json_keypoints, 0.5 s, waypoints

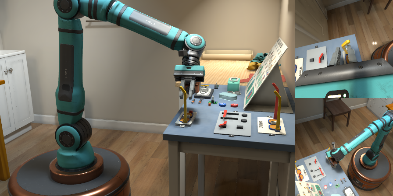R 632 116 113, 29 -64 -71, -91 -41 -1, 22. Camera 1307 -836 432, -65 71 -27, 74 67 -3
{"arm": {"points": [597.2, 193.0, 197.7, 651.5, 124.4, 112.9, 613.1, 107.2, 112.7]}}

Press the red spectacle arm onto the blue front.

{"arm": {"points": [602.2, 217.9, 225.7, 652.4, 159.6, 131.3, 614.3, 142.1, 131.1]}}
